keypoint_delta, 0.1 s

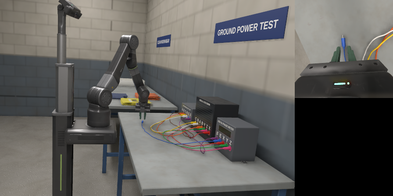R -5 482 1862, 3 94 34, 100 -1 -6, 22. Base. Camera 1370, 1 17 99, 100 -7 0

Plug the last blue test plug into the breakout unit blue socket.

R501499499498500501498501501
